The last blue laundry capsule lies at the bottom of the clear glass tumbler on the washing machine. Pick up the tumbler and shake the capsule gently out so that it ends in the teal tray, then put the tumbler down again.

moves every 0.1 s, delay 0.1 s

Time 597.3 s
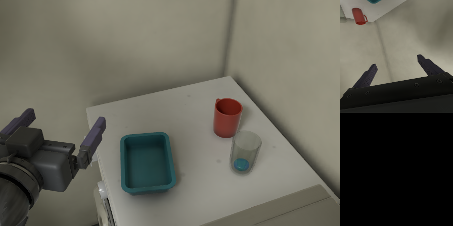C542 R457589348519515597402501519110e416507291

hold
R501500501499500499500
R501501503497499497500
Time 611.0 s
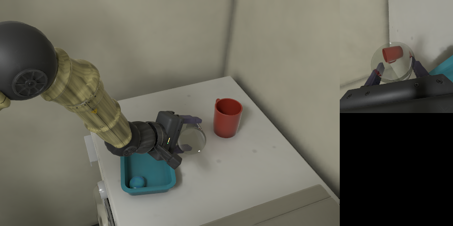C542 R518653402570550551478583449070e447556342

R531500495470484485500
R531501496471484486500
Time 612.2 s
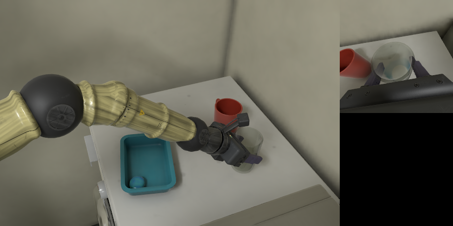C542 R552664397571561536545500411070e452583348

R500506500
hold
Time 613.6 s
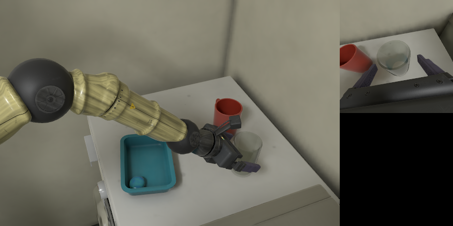C542 R544660393571562535544500410110e446569350

R472465487497500505500
R476467488497500506500
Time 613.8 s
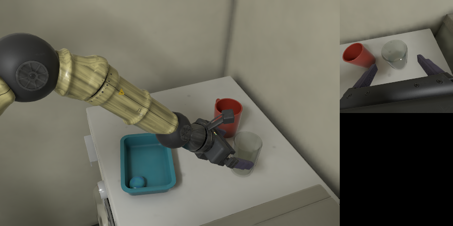C542 R538652390569564534544500410110e443558349

R481470490498500505500
R487478493
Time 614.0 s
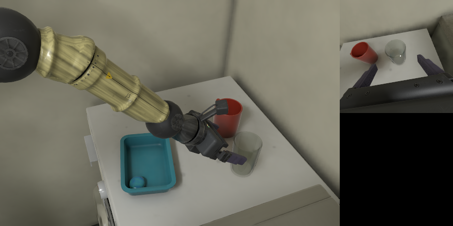C542 R533645388566567533544500410110e440550345

R492485497
R496492499499500501500
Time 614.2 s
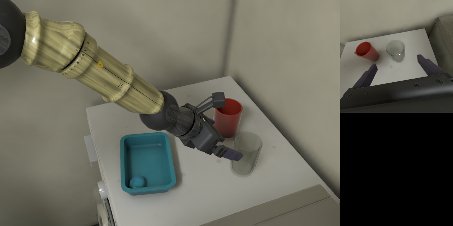C542 R530641387565568533544501410110e439546344

R499497499
hold
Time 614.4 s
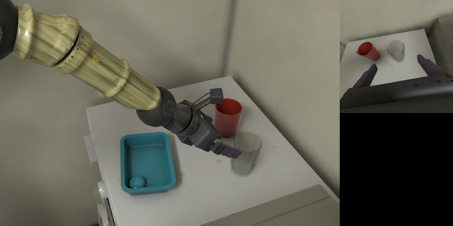C542 R530640387565569532544500410110e439545344

hold
hold
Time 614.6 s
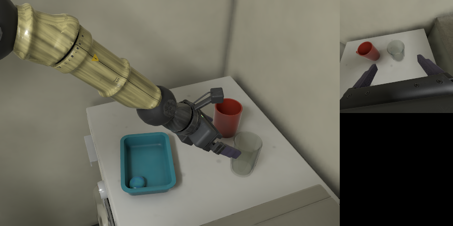C542 R530640387565569532544500410110e439545344

hold
hold
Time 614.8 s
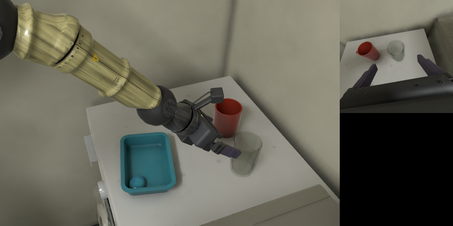C542 R530640387565569532544500410110e439545344

hold
hold
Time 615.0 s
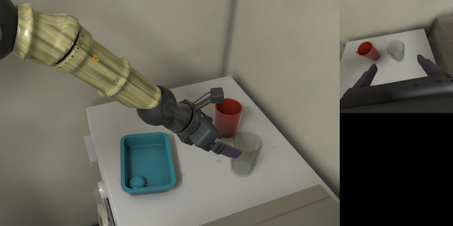C542 R530640387565569532544500410110e439545344

hold
hold
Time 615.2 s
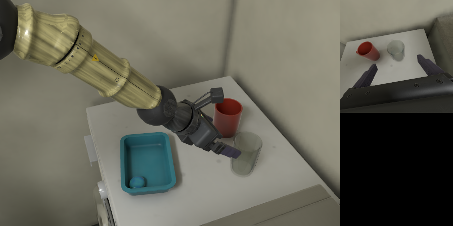C542 R530640387565569532544500410110e439545344

done
